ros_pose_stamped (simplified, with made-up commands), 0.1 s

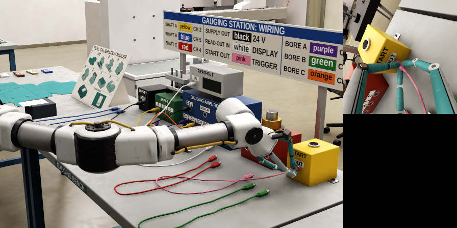R 891 -464 898, 74 11 -66, -66 -11 -75, 7, tips 0 -6 196, 10 5 199, -10 6 199. Base. Camera 62 -1521 1447, 38 88 -28, 92 -40 -1
pose: {position: {x: 0.8912, y: -0.4644, z: 0.8976}, orientation: {x: -0.695, y: 0.591, z: -0.268, w: 0.310}}
gripper: {position: 0.0071}
thumb: {thumb_x: 0.0000, thumb_y: -0.0065, thumb_z: 0.1959}
index: {index_x: 0.0098, index_y: 0.0055, index_z: 0.1988}
middle: {middle_x: -0.0104, middle_y: 0.0064, middle_z: 0.1989}
base: {forward: 0.0000, left: 0.0000, turn_left: 0.000}

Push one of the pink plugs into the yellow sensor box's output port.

pose: {position: {x: 0.9029, y: -0.4608, z: 0.8978}, orientation: {x: -0.695, y: 0.591, z: -0.268, w: 0.310}}
gripper: {position: 0.0343}
thumb: {thumb_x: 0.0000, thumb_y: 0.0117, thumb_z: 0.1892}
index: {index_x: -0.0272, index_y: -0.0119, index_z: 0.1788}
middle: {middle_x: 0.0275, middle_y: -0.0130, middle_z: 0.1788}
base: {forward: 0.0000, left: -0.0001, turn_left: 0.000}
